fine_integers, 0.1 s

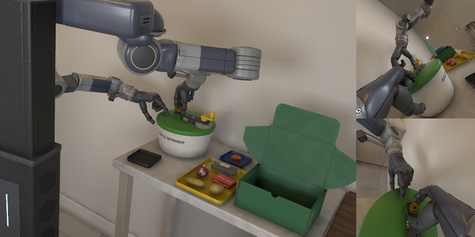R 553 -192 979, 0 -1 -100, 77 64 -1, 35, tips 14 22 124, 23 72 126, 6 72 125, -10 41 63, -22 39 58. L 544 -110 927, 2 -67 -75, -2 75 -67, 39, tips 15 -9 124, 14 -84 125, 6 -44 75, -10 -40 66, -21 -39 59. Base. Camera -841 -644 1518, 88 29 -37, 36 -93 12
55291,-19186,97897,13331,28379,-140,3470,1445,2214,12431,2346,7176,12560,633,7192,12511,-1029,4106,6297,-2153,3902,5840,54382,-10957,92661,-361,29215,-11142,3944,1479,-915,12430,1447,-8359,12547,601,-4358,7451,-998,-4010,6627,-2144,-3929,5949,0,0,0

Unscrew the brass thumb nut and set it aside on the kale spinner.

55350,-19110,97939,16613,26662,-106,3449,1443,2172,12431,2343,7181,12558,677,7205,12521,-1028,4091,6421,-2119,3917,5890,54322,-10866,91556,-423,29424,-10752,2441,1456,-964,12446,1584,-6581,12370,602,-4363,7474,-1001,-4016,6639,-2111,-3927,6016,-5,-4,-7
